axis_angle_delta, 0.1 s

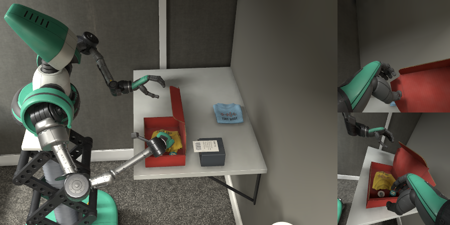R 460 -144 144, -11 34 -93, 50 83 24, 36, tips 15 21 124, 21 72 125, 4 72 125, -12 73 122, -27 75 109. L 492 166 235, 84 -28 -46, -53 -27 -81, 45, tips 15 -16 124, 21 -76 125, 4 -77 125, -12 -78 122, -28 -79 109. Base. Camera 376 -1496 1381, 8 79 -61, 100 -10 0

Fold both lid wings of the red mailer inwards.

right position: 0.7 -0.9 0.7; rotation: 0.41 0.35 -0.84 8.9; gripper: 3.6; thumb: 0.0 0.0 0.0; index: -0.1 0.1 0.1; middle: 0.0 -0.1 0.0; ring: -0.1 0.1 0.0; little: 0.0 -0.1 0.0
left position: 0.0 1.7 -0.1; rotation: -0.56 0.77 -0.32 6.3; gripper: 4.5; thumb: 0.0 0.0 0.0; index: 0.0 0.0 0.0; middle: 0.0 0.0 0.0; ring: 0.0 0.0 0.0; little: 0.0 0.0 0.0
base: 0.0 0.0 0.0
